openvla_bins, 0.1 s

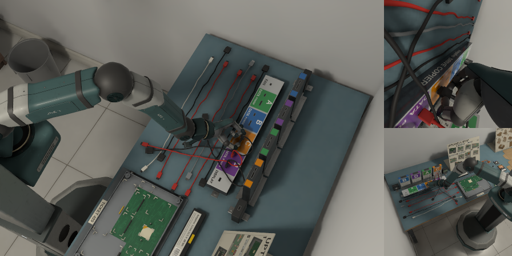R 175 51 1506, 76 62 20, 47 -73 49, 9, tips 18 30 107, 18 62 109, 6 45 63. Base. Camera 1431, -7 -44 -89

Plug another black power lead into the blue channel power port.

128 128 128 128 128 128 0 128 128 128 128 128 128 128 128 128 128 128 128
